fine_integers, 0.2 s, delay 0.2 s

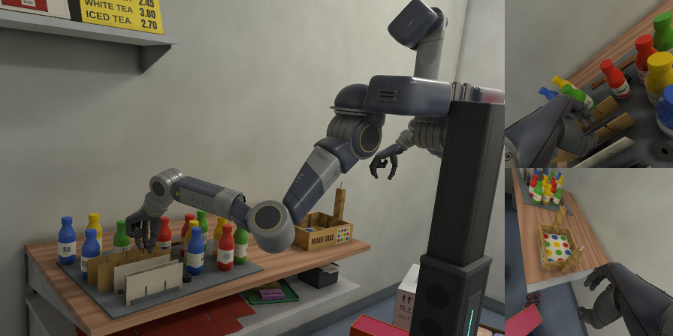R 390 -480 250, 0 0 -100, 78 63 0, 38, tips 15 21 124, 24 73 125, 7 73 125, -9 40 66, -21 39 60. L 508 511 106, 0 0 -100, -100 -3 0, 17, tips 15 -31 124, 23 -63 126, 6 -63 125, -10 -40 66, -22 -39 60. Base. Camera -504 1070 564, 72 -67 -19, -67 -74 8
39012,-48032,24951,13572,28319,32,3775,1500,2061,12434,2361,7337,12517,672,7336,12488,-948,4007,6607,-2127,3933,5962,50810,51138,10558,-22512,21886,-39,1682,1519,-3118,12426,2337,-6297,12573,583,-6303,12520,-1002,-4019,6584,-2170,-3931,5954,0,0,0

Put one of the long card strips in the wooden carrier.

39012,-48038,24949,13575,28319,33,3789,1515,2041,12437,2369,7283,12526,670,7260,12512,-953,4011,6542,-2093,3934,5890,50586,50847,9370,-22515,21886,-37,1732,1531,-3084,12435,2337,-6318,12578,581,-6323,12528,-1005,-4018,6591,-2108,-3935,5878,5,0,-2
